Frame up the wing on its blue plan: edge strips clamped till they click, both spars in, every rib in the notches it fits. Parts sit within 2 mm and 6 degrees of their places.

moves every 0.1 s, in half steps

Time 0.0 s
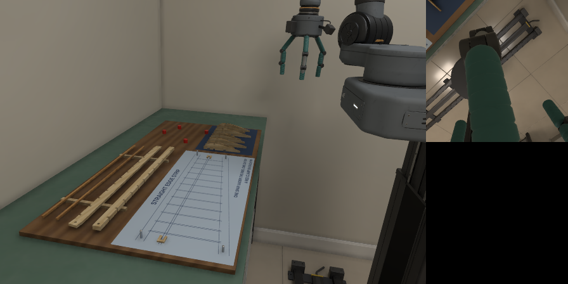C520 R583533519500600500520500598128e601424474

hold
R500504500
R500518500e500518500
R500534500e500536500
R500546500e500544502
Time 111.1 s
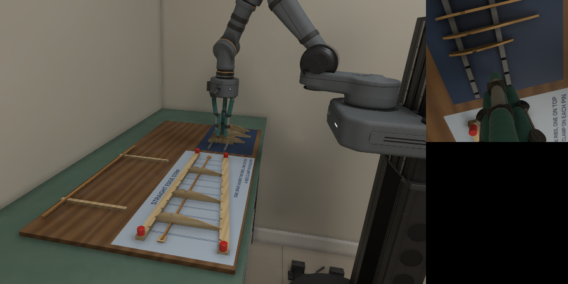C520 R518586521500600499595500531019e545461508

R512512562
R506520530
R500514508
R498504502
hold
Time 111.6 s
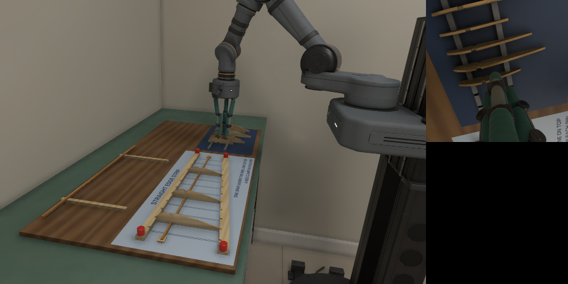C520 R519588530500600500595500531019e546464514

hold
R492512500
R485526501
R487534502500502500500
R496532501
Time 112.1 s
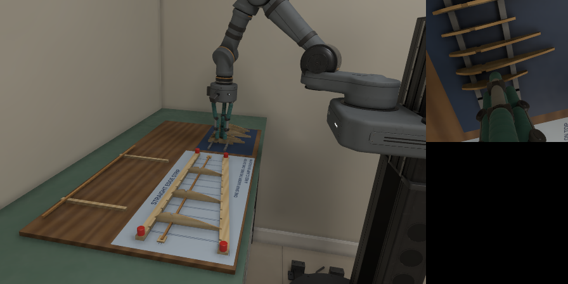C520 R517593530500600500595500531019e542468515

R500520502
hold
R500500500
R500498500502500500488
hold
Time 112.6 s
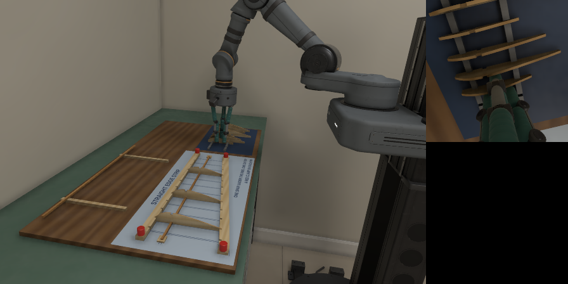C520 R517596530500600500595500531017e541469516

hold
hold
hold
hold
R500498500500500500497
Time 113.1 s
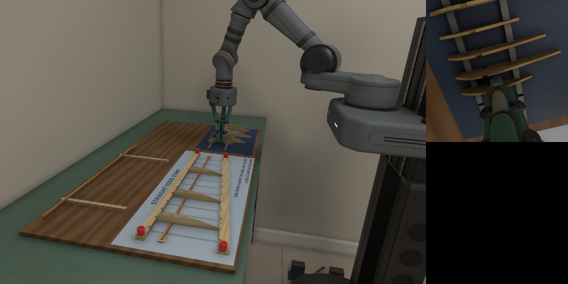C520 R517596530500600501595500531008e541469516

R500490500
R500476498
R499458485e526474485
R494448470e528466473
R487462444e509472457
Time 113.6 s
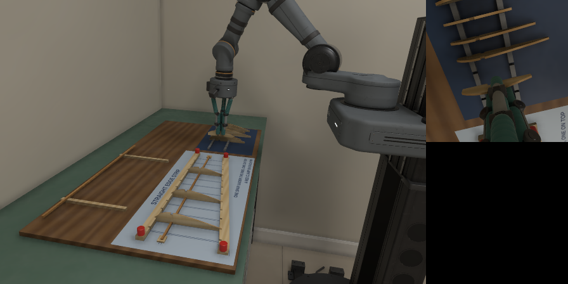C520 R516586526499600501595500530007e545464512

R480482418498500500500e489482443
R475496403
R475500401
R479500404
R477500403
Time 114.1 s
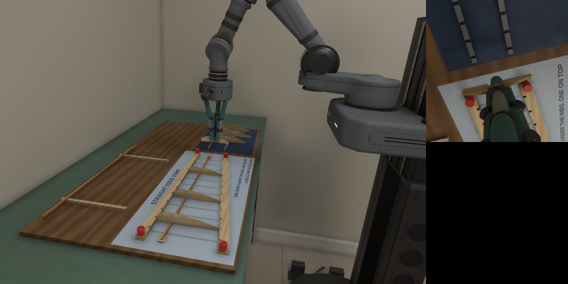C520 R510585501500600500595500531007e540461495

R477502401
R477504403
R480516418
R484528438
R491532465
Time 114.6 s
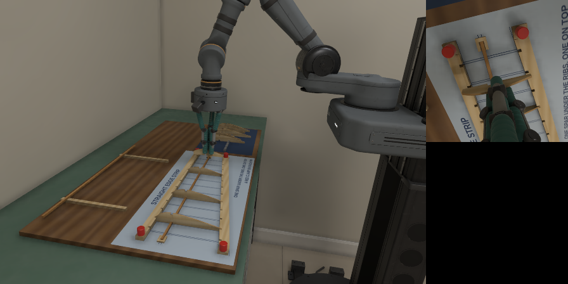C520 R504589479500600501595500531007e533463479

R497528487
R500516498
hold
hold
hold
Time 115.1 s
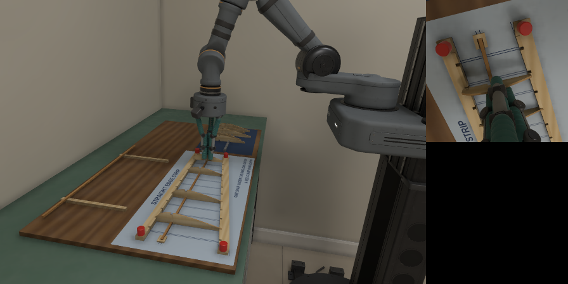C520 R504592478500600500595500531007e530465478

R504502501500498500500
R508504500
R506506499
R502506498
R498506500
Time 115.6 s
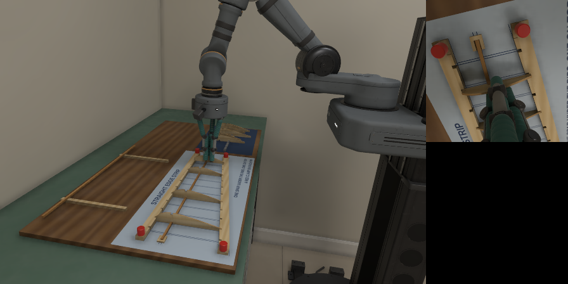C520 R505593478500600500595500531007e530466477

R496504501
R496504501
R500508500
R502510500
R502510500
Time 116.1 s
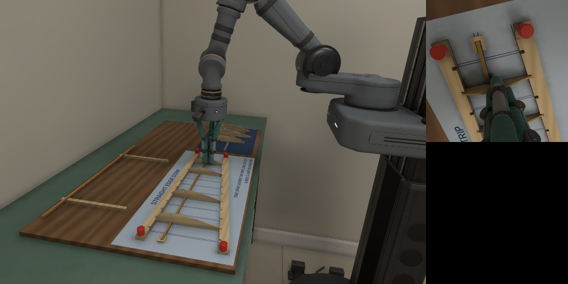C520 R505595478500600500595500531007e529467478

hold
hold
R500502500500500500511
hold
hold
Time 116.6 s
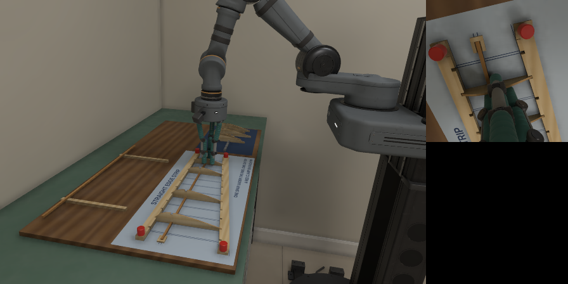C520 R505596478500600500595500531018e528467478

hold
R500496500
R500484500
R502468502
R505454515
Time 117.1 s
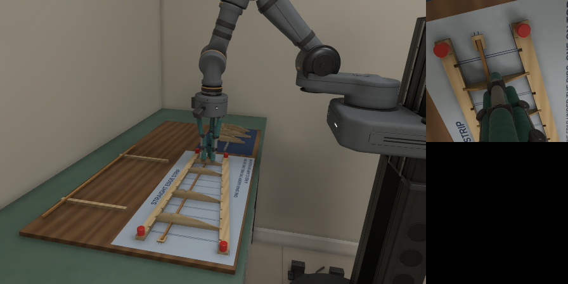C520 R505591479500600500595500532018e531465478

R509452535
R517468565
R524490591
R526500603
R526500601
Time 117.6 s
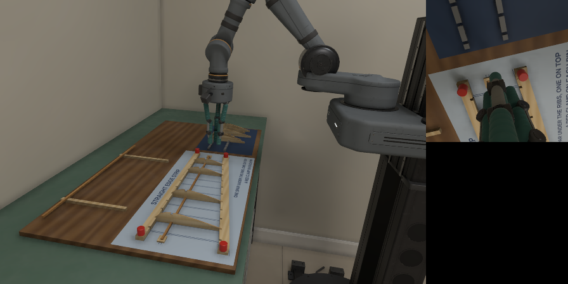C520 R511585500500600500595500532019e539460491

R527500599
R526500601
R524500601
R525500599
R524502593
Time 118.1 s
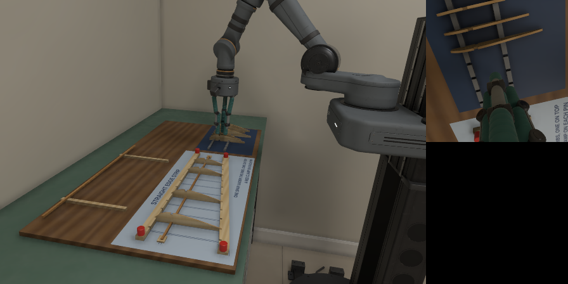C520 R518585526500600500595500531018e546462509

R522504580
R513512554
R505518524
R501514506
hold
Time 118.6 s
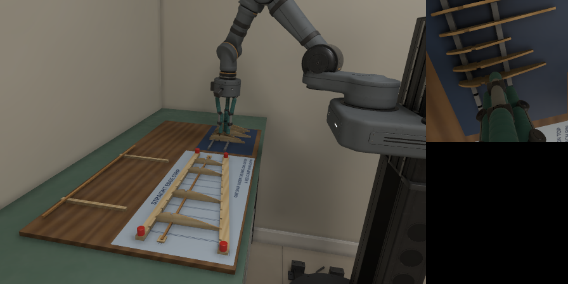C520 R521589536500600500595500531018e548465518

R500500500
hold
hold
hold
R502514498
R507528497
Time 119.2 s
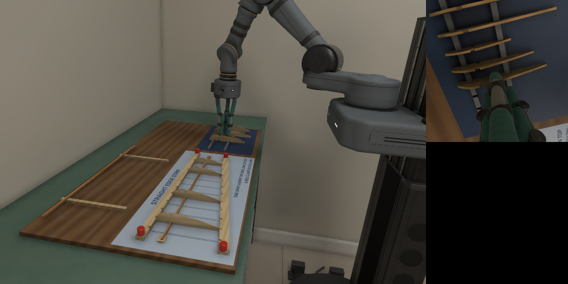C520 R521591536500600500595500531018e547466518

R504534499
R502532500
R500520500
hold
hold
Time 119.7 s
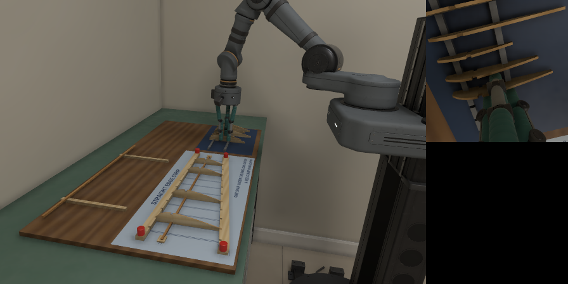C520 R522596536500600500595500531018e544470520

R500500500500502500488
hold
R500500500500500500500
hold
hold
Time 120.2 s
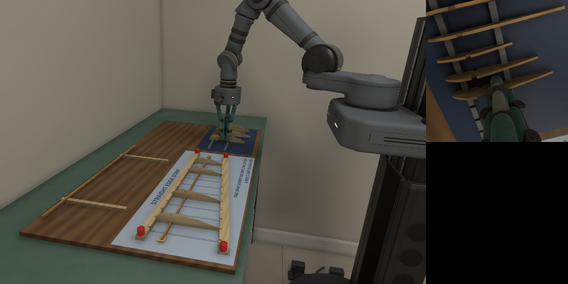C520 R522596536500600500595500531008e544469520

hold
R500498500
R500488500
R500476498
R499456485
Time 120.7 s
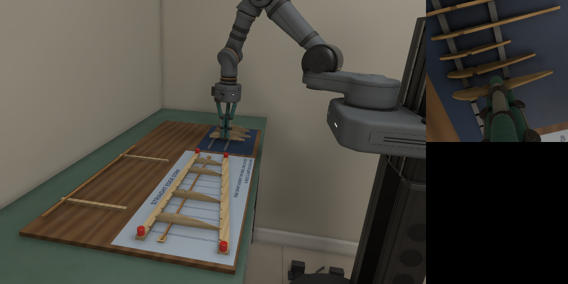C520 R522592536500600500595500531008e546468520

R494446468
R487458436
R482482410
R478496398
R479500396
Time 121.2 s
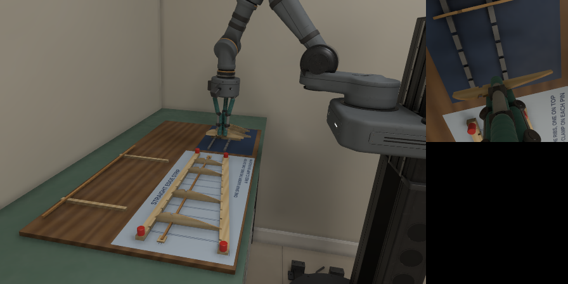C520 R517585515500600500595500531008e545460505

R478500398
R478500398
R478500398
R479500396e485500434
R480500396
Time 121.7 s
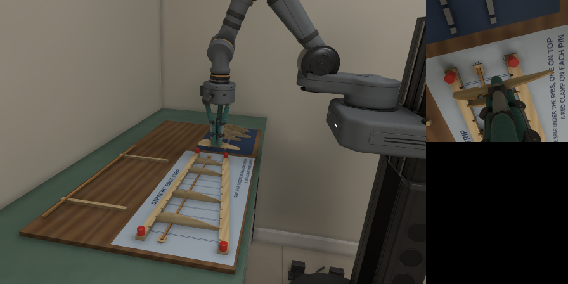C520 R511585487500600501595500531008e540459485

R480500398
R479500396
R479502396
R479500396
R480500398
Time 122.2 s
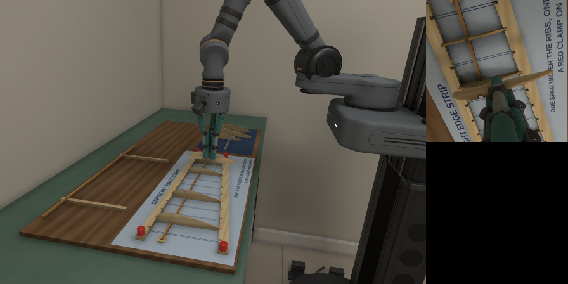C520 R505585459500600501595500531008e535460465

R478500398
R478500398
R478500398
R479500396
R479500396
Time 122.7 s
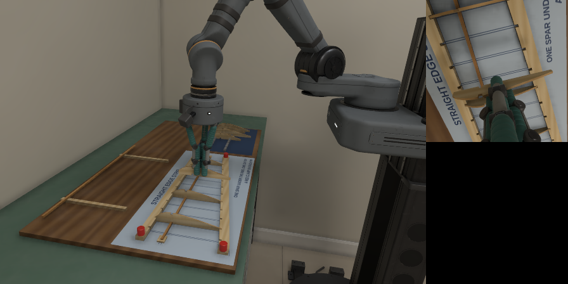C520 R499585431500600501595500531008e533464446

R480502400
R481514412
R484526427
R490532457
R495530485
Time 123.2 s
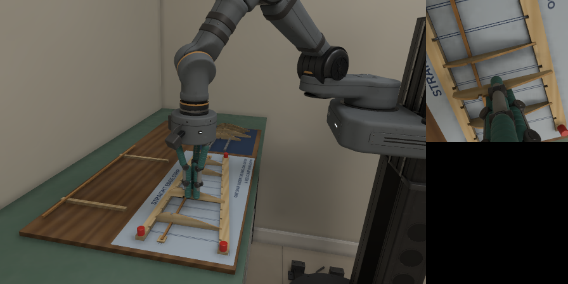C520 R495591412500600501595499531008e529472431

R498518500
hold
hold
hold
hold
R498504502
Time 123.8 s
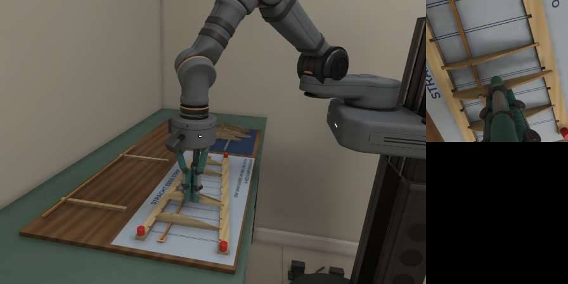C520 R495592412500600500595500531008e529473430

R493506503
R494508501
R498508502
R498506500
R496504501
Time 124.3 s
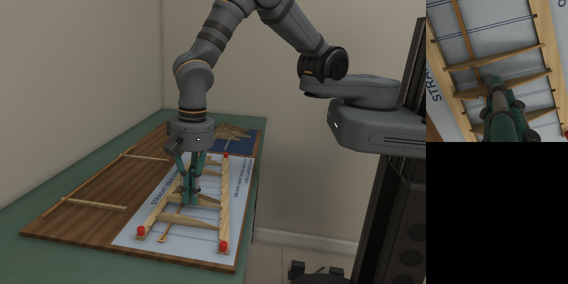C520 R494594413500600500595500531008e527475430

R498504502
R500508500
R500510500
R502510498
hold
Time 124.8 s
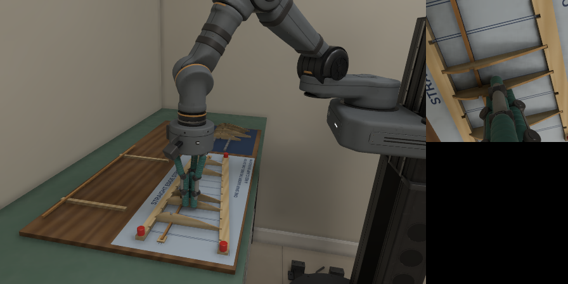C520 R494596413500600500595500531008e527476430

hold
R500500500
hold
R500500500500500500511
hold
hold
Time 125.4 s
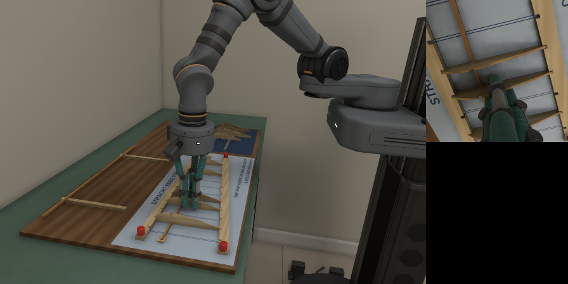C520 R494596413500600500595500531016e527476430

hold
R500496500
R500480500
R501462504
R504452519
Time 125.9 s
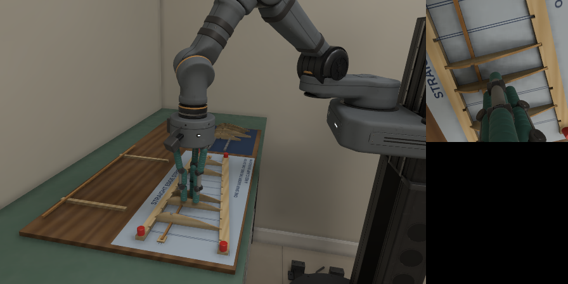C520 R494590413500600500595500531019e528473431

R508454540
R514472570
R520490594
R520500604
R521500606
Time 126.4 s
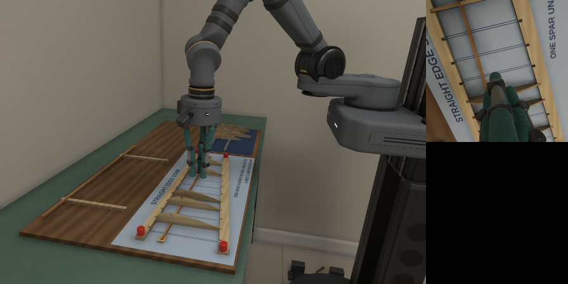C520 R499585435499600500595501531019e532465445

R523500607
R523500607
R521500606
R521500606
R523502605
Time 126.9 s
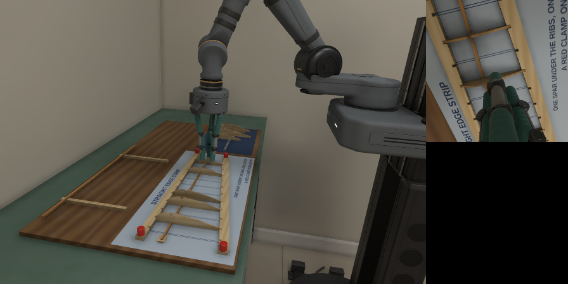C520 R505585464500600500595500531019e535461465

R521500604
R521500604
R521500606
R523500607
R521500604
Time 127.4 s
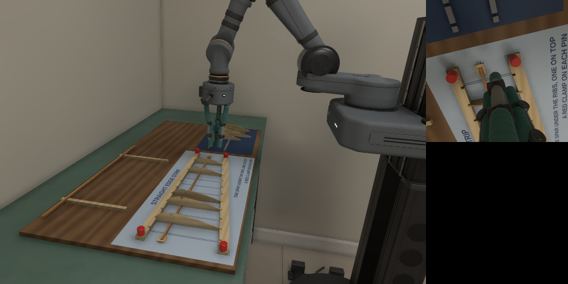C520 R511585492500600500595500531019e539460486

R521500604
R521500606
R523500607
R523500607
R521500604
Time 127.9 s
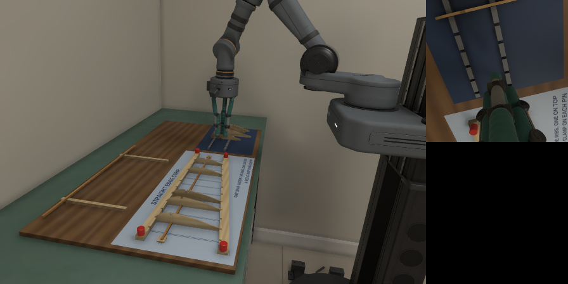C520 R517585521500600499595500531019e545461505

R520500602
R519502598
R517504585
R511512555
R505518526
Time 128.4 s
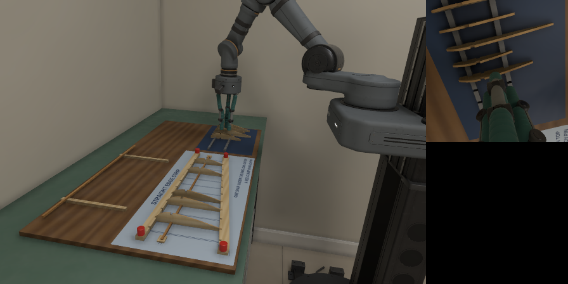C520 R522587542500600499595500531019e550465521

R501514506
R500506502
hold
hold
R498514500
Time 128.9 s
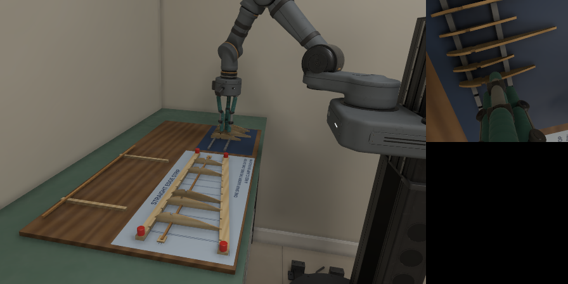C520 R522589543500600500595500531019e549466522

R498528500
R498534500
R498530502
R500518500
hold
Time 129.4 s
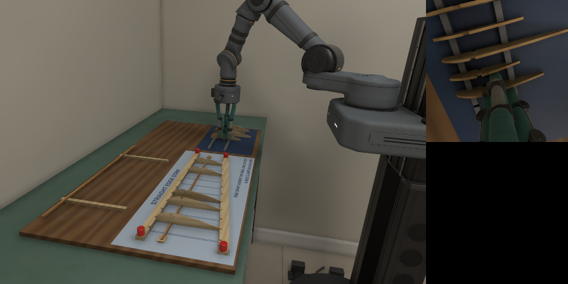C520 R522596543500600500595500531019e545471524

hold
R500500500500500500488
hold
hold
hold
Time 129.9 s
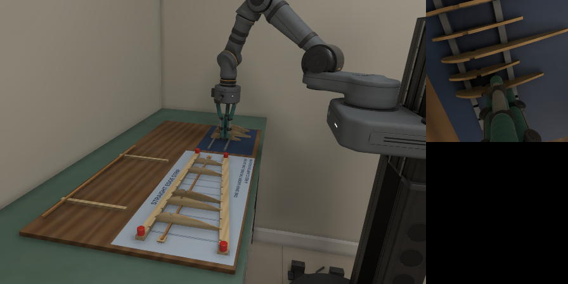C520 R522596543500600500595500531008e545471524

hold
hold
R500498500500500500497
R500488500
R498474498
R497456485
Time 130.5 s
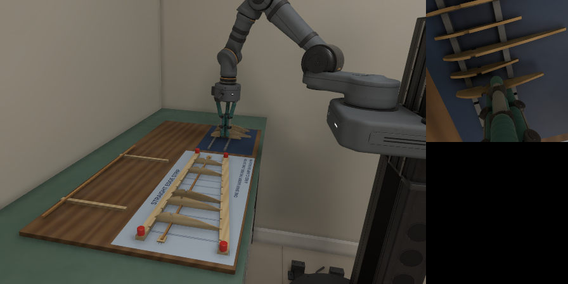C520 R522593543500600500595500531007e547469523

R492446468
R486460438
R482482410e493476443
R478496398
R479500396
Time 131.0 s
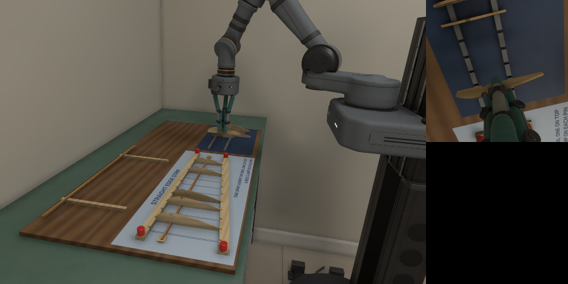C520 R518585525500600500595500531007e547461510

R477500393
R477500395
R477500395
R477502395
R479502396
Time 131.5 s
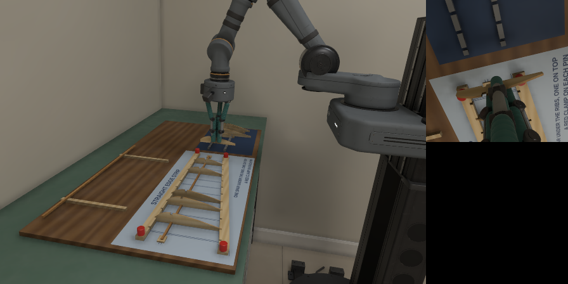C520 R511585496500600501595500531007e540460490

R478500398
R478498398
R478500398
R479500396
R477500395
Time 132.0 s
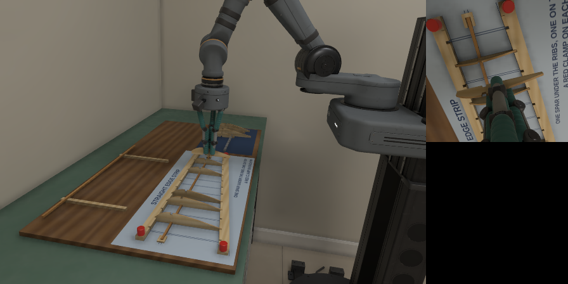C520 R505585468500600501595500531007e535460470

R477500395
R478502398
R482514410
R484526429
R490532457
